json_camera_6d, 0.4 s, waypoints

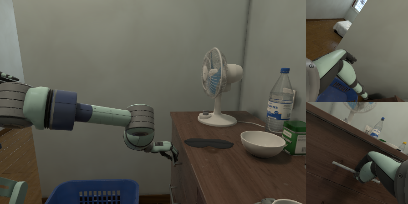R 97 281 1049, 49 79 37, 87 -46 -16, 0, tips 14 44 123, 21 54 125, 4 52 123, -13 55 121. L -691 -113 1047, 88 26 39, 41 -3 -91, 96, tips 15 12 123, 21 -106 124, 4 -106 125, -13 -107 122. Camera 593, 0 -97 -24
{"right": {"position": [0.097, 0.281, 1.049], "rotation": [-0.043, -0.401, 0.915, 0.871, -0.464, -0.162], "gripper": 0.000, "thumb": [0.014, 0.044, 0.123], "index": [0.021, 0.054, 0.125], "middle": [0.004, 0.052, 0.123], "ring": [-0.013, 0.055, 0.121]}, "left": {"position": [-0.691, -0.113, 1.047], "rotation": [0.231, -0.964, 0.130, 0.407, -0.025, -0.913], "gripper": 0.096, "thumb": [0.015, 0.012, 0.123], "index": [0.021, -0.106, 0.124], "middle": [0.004, -0.106, 0.125], "ring": [-0.013, -0.107, 0.122]}}

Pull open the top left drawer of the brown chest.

{"right": {"position": [0.062, 0.274, 1.046], "rotation": [-0.042, -0.400, 0.916, 0.864, -0.474, -0.168], "gripper": 0.000, "thumb": [0.021, 0.080, 0.100], "index": [0.019, 0.031, 0.113], "middle": [0.005, 0.045, 0.119], "ring": [-0.012, 0.051, 0.119]}, "left": {"position": [-0.693, -0.113, 1.045], "rotation": [0.229, -0.965, 0.127, 0.407, -0.024, -0.913], "gripper": 0.096, "thumb": [0.015, 0.012, 0.123], "index": [0.021, -0.106, 0.124], "middle": [0.004, -0.106, 0.125], "ring": [-0.013, -0.107, 0.122]}}
